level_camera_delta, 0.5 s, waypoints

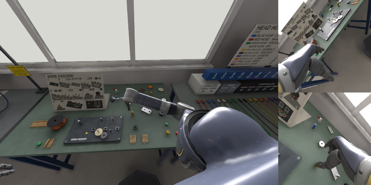R -81 554 445, 0 100 -1, -19 1 98, 40, tips 15 9 124, 15 84 125, 6 43 74, -10 40 66, -21 39 59. L -566 515 3, 0 100 0, -34 0 -94, 96, tips 15 12 123, 21 -106 124, 4 -106 125, -13 -107 122, -28 -104 102. Base. Head -32 43. Camera 647, 0 69 73, 100 0 0

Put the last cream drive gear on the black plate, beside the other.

R648501632501522500501t500500500i500500500m500500500r500500500l501500500 L500500500500500500500 B500500500
